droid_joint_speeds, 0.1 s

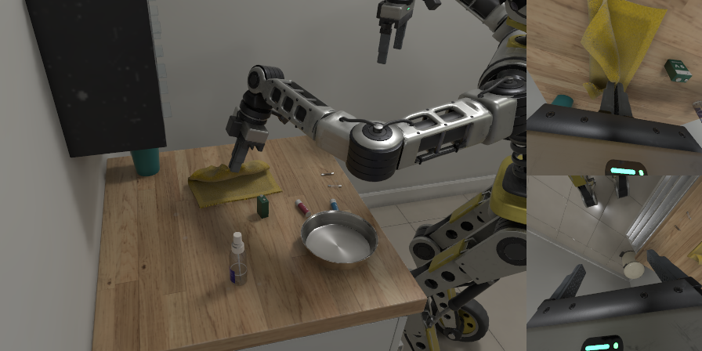R joints 116 12 -81 95 -63 101 -92, 341 16 1117, 0 0 -100, 0 100 0, 110. L joints 81 60 -76 84 -114 90 -108, 532 431 940, 22 26 -94, -76 65 0, 4. Torso joints 376. Camera 34 1122 1518, 42 -69 -58, -85 -53 1

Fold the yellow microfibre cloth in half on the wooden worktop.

[0.00, 0.00, 0.00, 0.00, 0.00, 0.00, 0.00, 0.00, -0.21, 0.22, -0.04, 0.15, -0.02, -0.24, 0.02, 0.98, 0.000]
